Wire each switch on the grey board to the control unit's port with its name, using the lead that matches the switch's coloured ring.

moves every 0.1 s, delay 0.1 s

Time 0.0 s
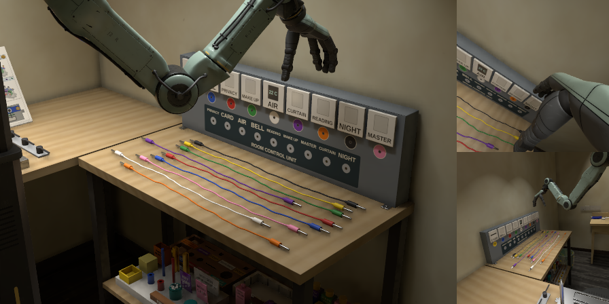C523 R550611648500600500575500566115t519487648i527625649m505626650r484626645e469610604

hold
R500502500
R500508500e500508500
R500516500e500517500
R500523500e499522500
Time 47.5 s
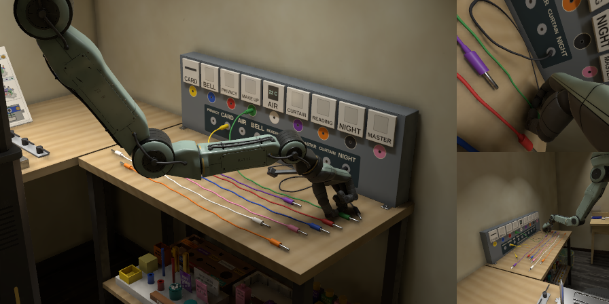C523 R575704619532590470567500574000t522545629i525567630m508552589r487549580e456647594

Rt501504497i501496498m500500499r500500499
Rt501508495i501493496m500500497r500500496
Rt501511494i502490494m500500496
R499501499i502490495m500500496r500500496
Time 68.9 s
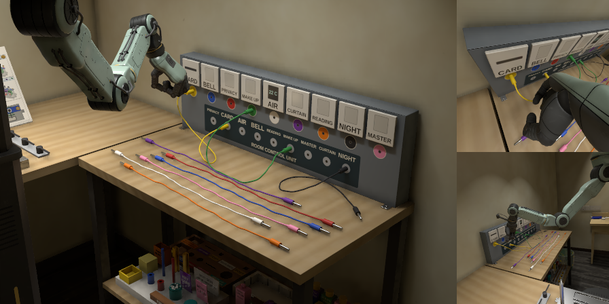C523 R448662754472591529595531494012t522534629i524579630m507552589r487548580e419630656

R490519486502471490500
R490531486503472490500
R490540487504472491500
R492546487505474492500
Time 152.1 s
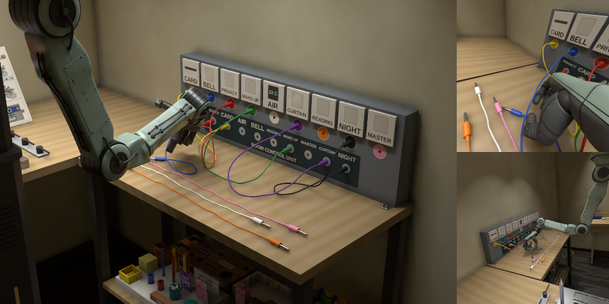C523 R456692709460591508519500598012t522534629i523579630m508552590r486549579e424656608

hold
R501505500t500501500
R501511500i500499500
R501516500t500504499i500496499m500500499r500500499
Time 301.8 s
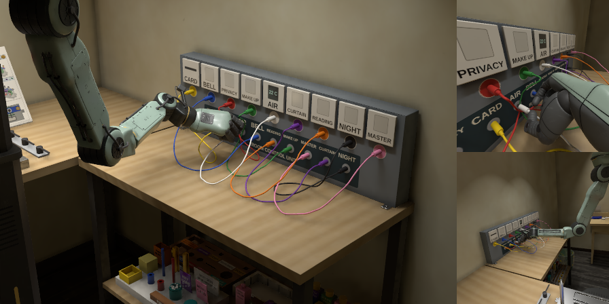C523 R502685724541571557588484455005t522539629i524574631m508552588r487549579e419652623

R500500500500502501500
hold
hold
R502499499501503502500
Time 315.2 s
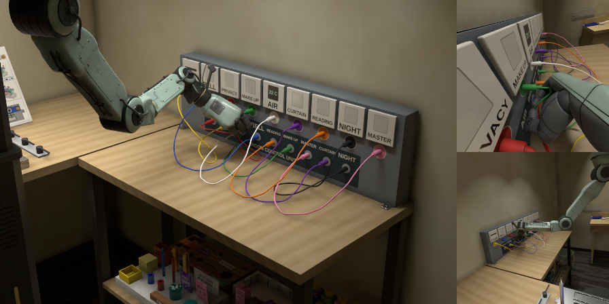C523 R513682729547571552563514423000t522543628i524569630m508554583r487550574e430638642

Rt500496500m500499505
Rt500499500i500501500
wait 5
R500500499
R499500497
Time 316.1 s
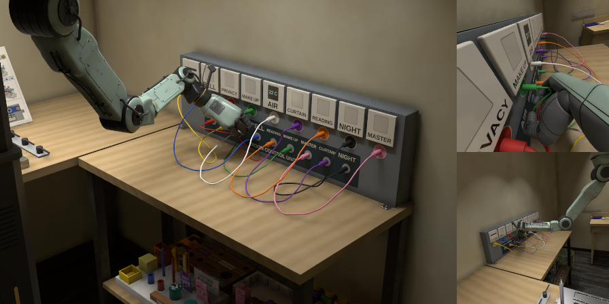C523 R513682729547571552563514423008t522537629i524576631m508553590r487548579e430638642

R497500494
R496500492
R494500491
R492500490
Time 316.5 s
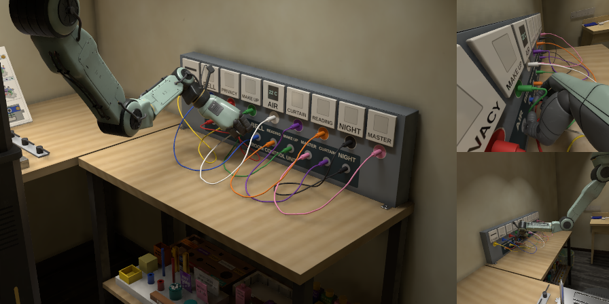C523 R512682726547571552563514423008t522537629i524576631m508553590r487548579e429640640

R489501490499499501500
R487502493497498502500
R485502496495496503500
R484502500494495505500
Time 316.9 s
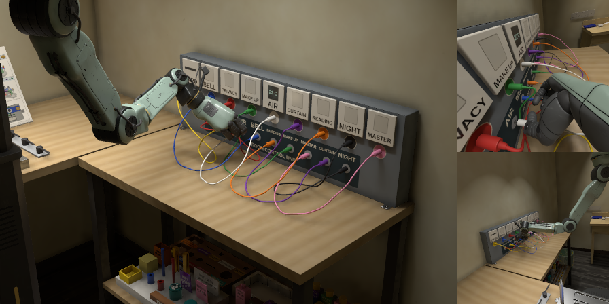C523 R506682722543575550565513425008t522537629i524576631m508553590r487548579e426644635

R486502503493495505500
R488501503494495505500
R491501502495496504500
R495501501
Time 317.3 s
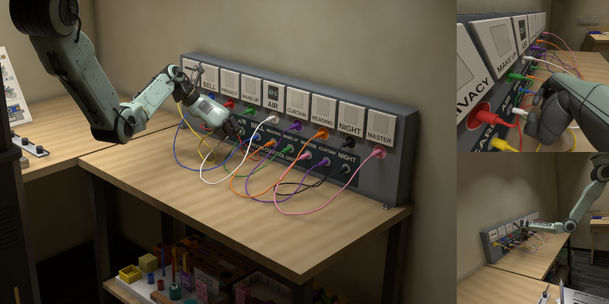C523 R500683723535582546569511429008t522537629i524576631m508553590r487548579e425644637

hold
hold
hold
R502502502
R505505504
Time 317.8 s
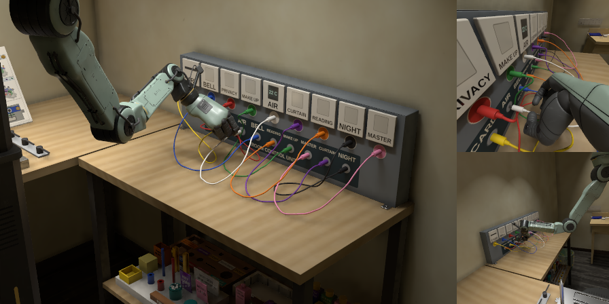C523 R500684724534582546569511429008t522537629i524576631m508553590r487548579e425644637

R507508506
R507510507
R506509506
R504508504
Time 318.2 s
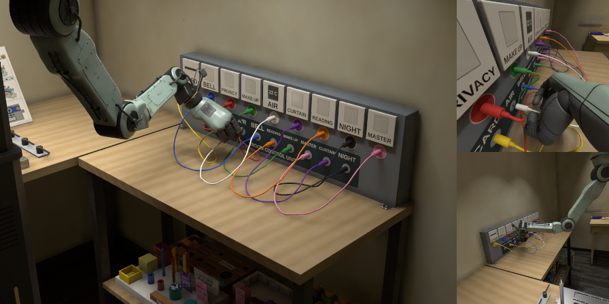C523 R502688726534582545569511429008t522537629i524576631m508553590r487548579e427642639

R502507502
R501505501
hold
R500501500
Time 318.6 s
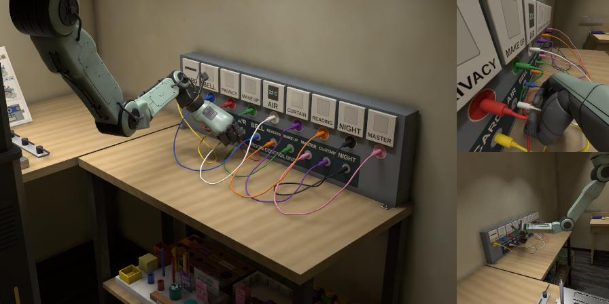C523 R503690727534582546569511429008t522537629i524576631m508553590r487548579e427641641

hold
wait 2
Rt500504500i500496500
Rt500505500i500495500
Ri501495500
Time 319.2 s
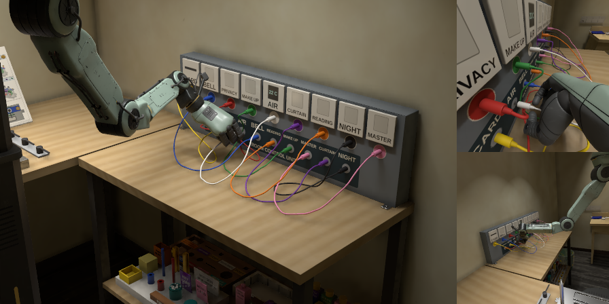C523 R503691727534582546569511429006t522538629i524575631m508553590r487548579e427641641

Ri501494500
Rt500502500i501495500
Rt500503500i500495500
Rt500503500i500500499
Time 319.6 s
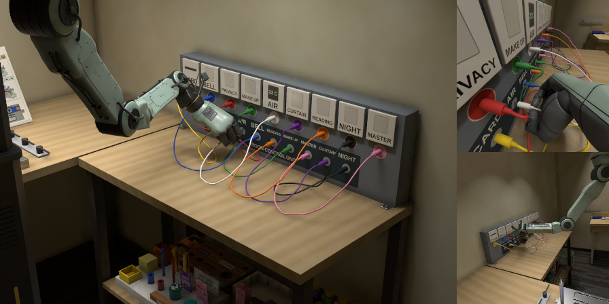C523 R503691727534582546569511429000t522543629i525568631m508553590r487548579e427641641

Rt500501500
Rt500505497i501493496m500500498r500501499
Rt501511493i502486493m500499496r500500497
Rt502513493i503484492r500500496
Rt502511494i503487493m500500496
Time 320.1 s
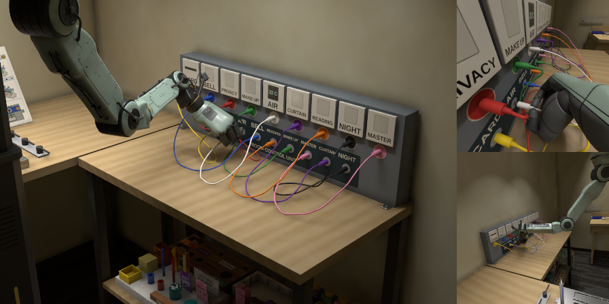C523 R503691727534582545569511429000t523545628i525565630m508552587r487548577e427641641

Rt502513493i503486492m500500496r500500497
Rt502515492i503485491m500500496r500500497
R501499502t502516491i503484490m500500496r500500497
R503499504m500500496r500501497
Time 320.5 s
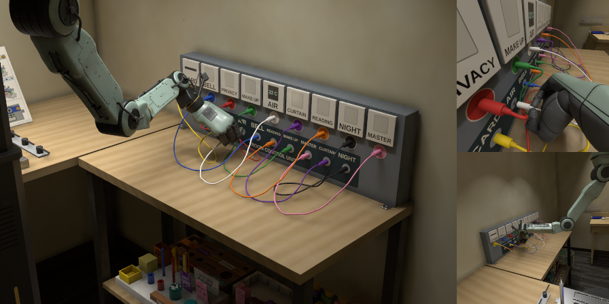C523 R503691727534582545569511429000t523545628i525565630m508552582r487548573e427641641

R505499506500499500500m500500496r500501497
R507498508r500501497
R508498510m500501498
R508498509m500501498r500501498
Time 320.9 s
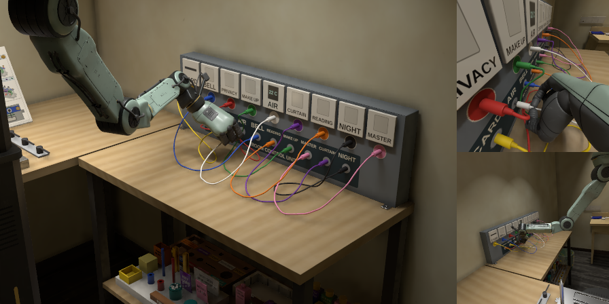C523 R504691727534583545569510429000t523546628i526565630m508552578r487549570e428639642

R507498508
R507497509
R508497510m500501500r500502499
hold
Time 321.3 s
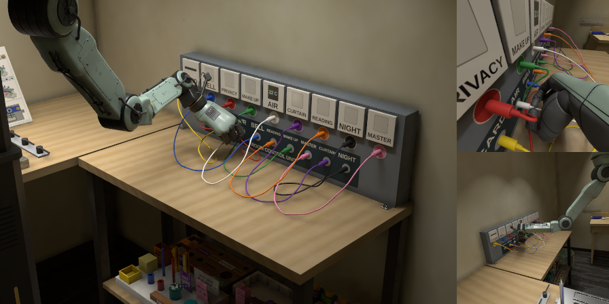C523 R505691728534583545569510429000t523546628i526565630m508553576r487550568e429638644

hold
R503497505t502515492
R499496501t501509495i501491495m500499503r500498503
R496496498t500498499i499503499m500500507r500498506
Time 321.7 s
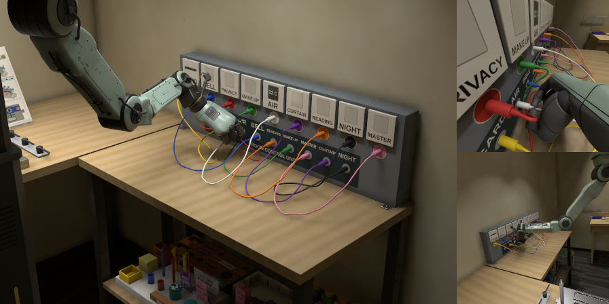C523 R505691728534582545569510429000t523546628i526565630m508554576r487552567e429638643

R493494494t499490501i498512500m500499512r500497510
R488488488t499488502i498513500r500500508
R483483483t500491501r500499506
R477484478t500497500m500500502
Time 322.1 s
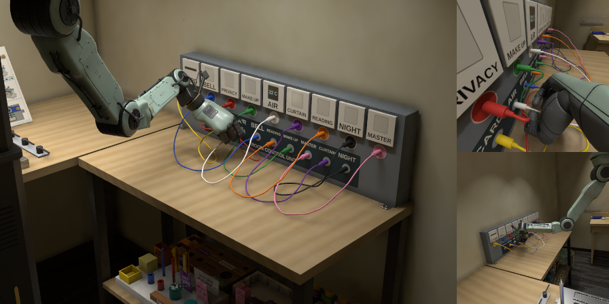C523 R502687725534582546570511429010t522535629i523577630m508553588r487550577e426643637

R471487471
R467484467
R466478466i500499500
R474466474
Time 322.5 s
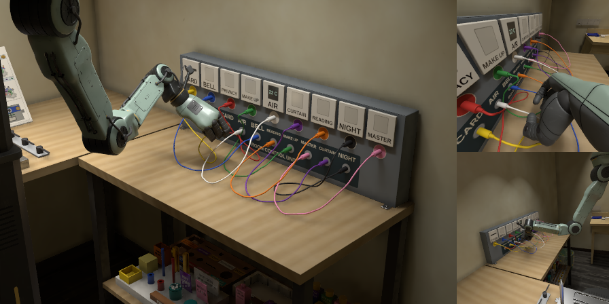C523 R490681714534582546570511429012t522534629i523579630m508553589r487548579e419650628

R485454485
R493447493
R498445498
R499452500
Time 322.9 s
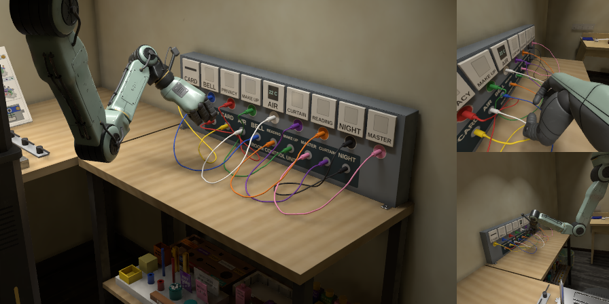C523 R482659706534582546570511429012t522534629i523578630m508553589r487548579e417650627

R500465499
R500480499
hold
hold
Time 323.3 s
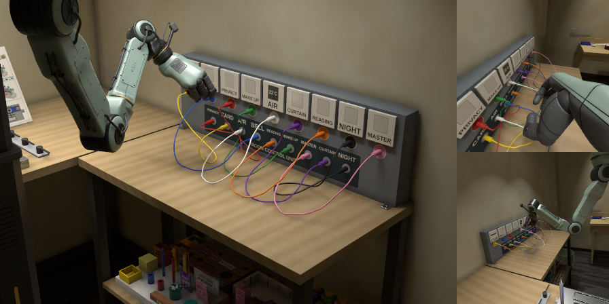C523 R482646706534582546570511429012t522534629i523578630m508553589r487548579e419648632

hold
hold
hold
hold
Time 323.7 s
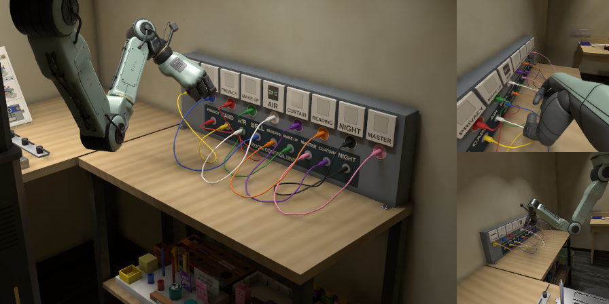C523 R482646706534582546570511429012t522534629i523578630m508553589r487548579e419648632

hold
hold
hold
hold
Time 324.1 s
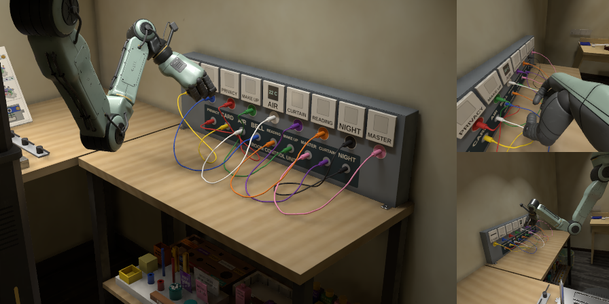C523 R482646706534582546570511429012t522534629i523578630m508553589r487548579e419648632

done
